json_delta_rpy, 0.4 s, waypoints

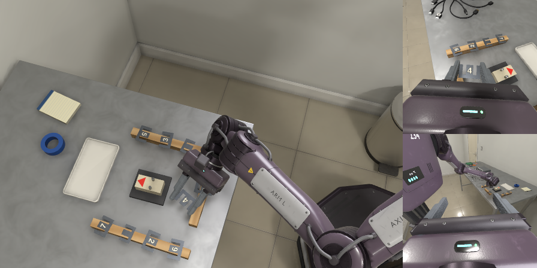R 341 -83 410, -27 94 -22, 96 29 5, 110. L 391 597 85, -19 77 -60, 97 23 0, 47. Camera 130 712 1043, 36 -24 -90, -58 -81 -1

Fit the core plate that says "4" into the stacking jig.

{"right": {"position": {"x": -0.4, "y": 0.2, "z": 0.2}, "rotation": {"roll": 0.0, "pitch": -0.1, "yaw": 0.0}}, "left": {"position": {"x": 38.1, "y": 11.0, "z": -0.1}, "rotation": {"roll": 0.1, "pitch": -0.1, "yaw": -24.6}, "grip": 0.34}}
